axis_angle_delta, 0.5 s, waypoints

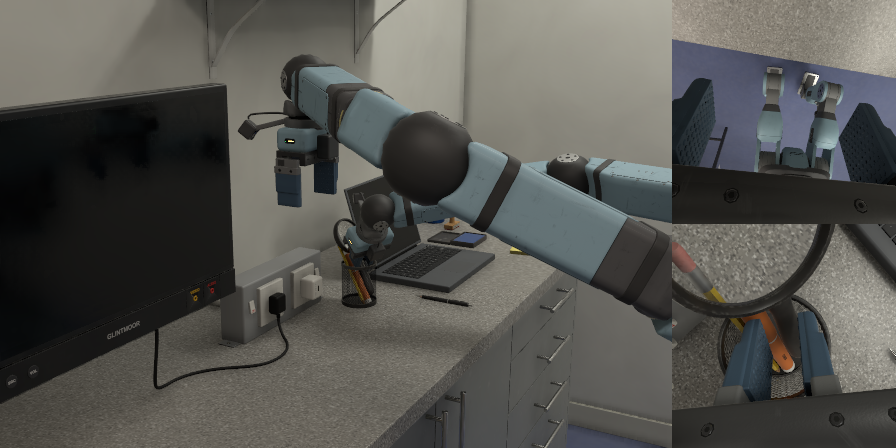R 886 -310 109, 48 -44 -76, -55 -82 14, 23. L 701 205 379, 0 0 -100, 0 -100 0, 94. Camera 30 1257 648, 49 -83 -25, -86 -51 -1

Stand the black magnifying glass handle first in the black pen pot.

right position: -3.3 3.7 6.2; rotation: 0.02 1.00 -0.01 0.4; gripper: 2.3
left position: 0.0 0.0 0.0
